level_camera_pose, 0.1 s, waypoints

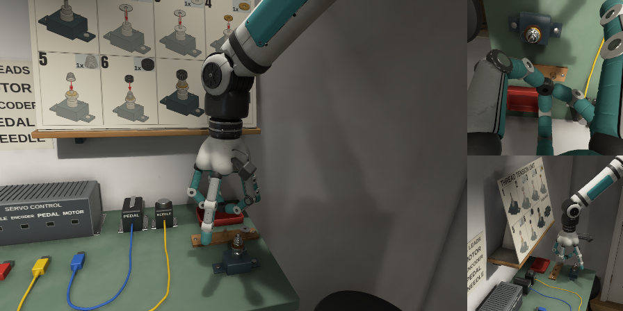R -9 265 463, 0 100 -1, -85 0 52, 16, tips 0 -16 132, 90 -29 145, 9 13 132, -10 13 132, -89 -29 145. Camera 368, 2 31 95, 100 -5 0
R498566366500600499415500552016t500500500i500500500m500500500r500500500l500500500

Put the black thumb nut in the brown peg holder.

R489570376500600500470500595001t500507494m496495495r505494496
